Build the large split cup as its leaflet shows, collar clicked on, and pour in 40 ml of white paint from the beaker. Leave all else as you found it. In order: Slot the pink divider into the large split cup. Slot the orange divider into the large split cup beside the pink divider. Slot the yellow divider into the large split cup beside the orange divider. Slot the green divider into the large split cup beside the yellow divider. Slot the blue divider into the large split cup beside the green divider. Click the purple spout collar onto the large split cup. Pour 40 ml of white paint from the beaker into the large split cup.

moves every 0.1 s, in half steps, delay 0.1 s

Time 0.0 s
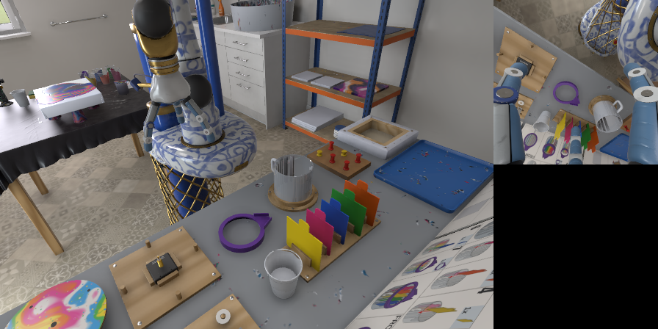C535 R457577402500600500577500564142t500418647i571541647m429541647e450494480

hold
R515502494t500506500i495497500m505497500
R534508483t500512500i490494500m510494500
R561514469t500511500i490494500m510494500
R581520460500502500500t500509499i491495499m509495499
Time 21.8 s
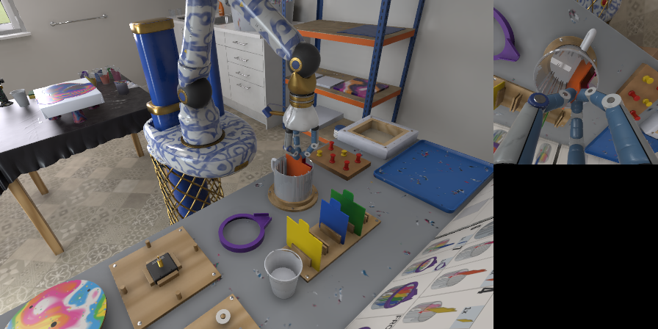C535 R531606415499600501581501559000t500493645i505505644m495505644e478499456

Rt500499500i501500500m499500500
R500498500t500499500i501500500m499500500
R501494502t500499499i501500499m499500499
R500488500t500498499i502501499m498501499
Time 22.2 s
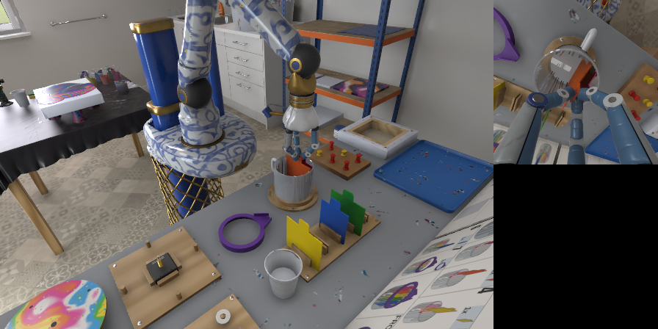C535 R531606415499600501581501559004t500490646i507506645m493506645e478499456

R500474500t500490499i508504500m492503500
R498458495t500489500i508503501m491503501
R497450473t500493501i507503502m492503502
R495452443i504501502
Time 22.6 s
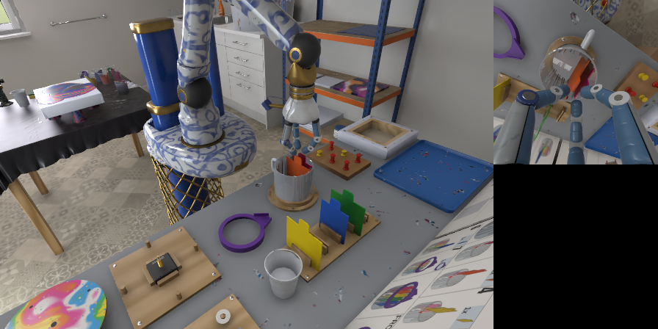C535 R530600414499600501580501559020t500480646i514509645m486509645e476498458

R493474420i503501501e517512475
R492496407
R492506403m499500500
R492506398497500499500
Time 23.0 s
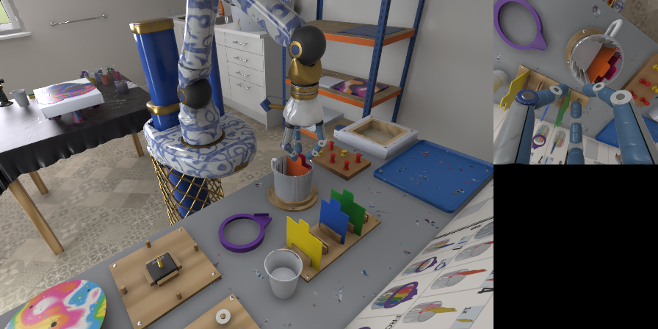C535 R529595397499600502581500559025t500479647i517510647m483510646e479501453

R490508399
R491508401
R491508401
R492508403497498499500
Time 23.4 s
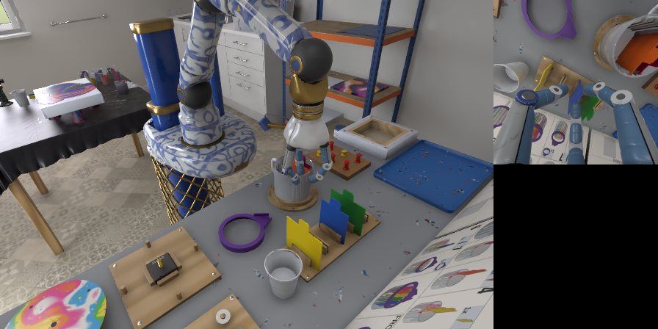C535 R527597376499600501581500559025t500479647i518511647m483510646e484507440

R493512405
R492518414
R494528442
R497534473
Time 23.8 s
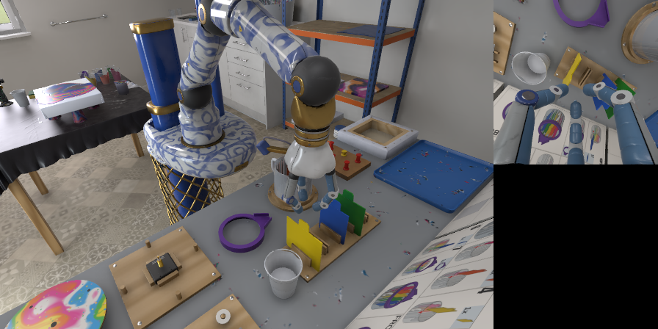C535 R526600357499600501580500560025t500479647i518511647m482510646e488518427

R501522493
R502508499
R501502502499500498500
hold
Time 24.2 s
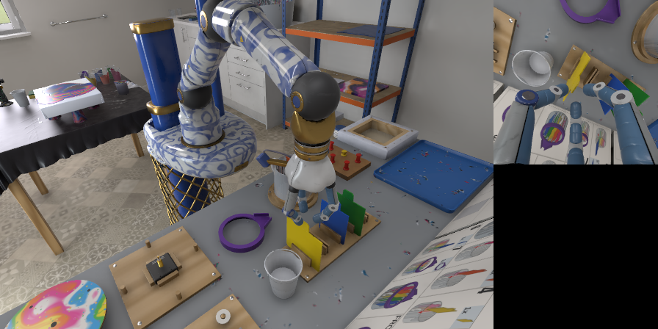C535 R525604355500600500580500560025t500479647i518511647m482510646e489521424

hold
R500510500t500503500i498498500m502499500
R498520501t500505500i496497500m504498500
R498524501t500505500i496497500
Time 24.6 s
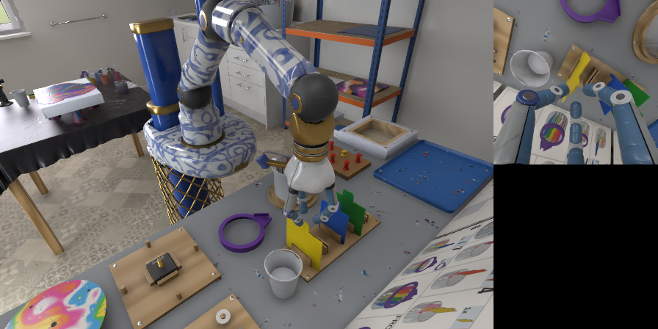C535 R525605355500600500580500560023t500481647i517510647m483510646e488521424

R498522501t500505500i495498500m504498500
Rt500505500i495498500m504498500
R498504501t500505500i495497500m504498500
Rt500505500i495497500m504497500
